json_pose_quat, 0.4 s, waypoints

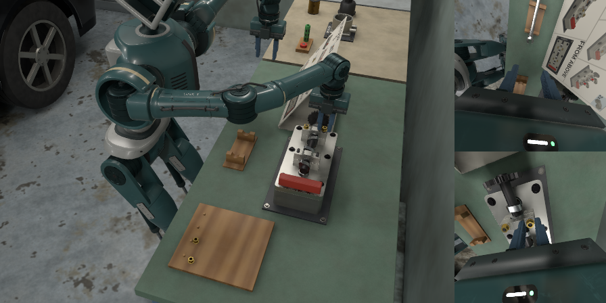R 562 35 993, 0 0 -100, 100 -4 0, 19. L 314 254 1082, -1 0 -100, 100 0 -1, 47. Base. Camera 616 -1061 1823, -24 71 -66, 95 32 0
{"right": {"position": [0.562, 0.035, 0.993], "rotation": [0.002, 0.720, 0.694, 0.000], "gripper": 0.019}, "left": {"position": [0.314, 0.254, 1.082], "rotation": [0.001, -0.706, -0.708, 0.003], "gripper": 0.047}, "base": [0.000, 0.000, 0.000]}

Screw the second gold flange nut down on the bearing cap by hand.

{"right": {"position": [0.563, 0.035, 0.993], "rotation": [-0.001, 0.303, 0.953, -0.003]}}
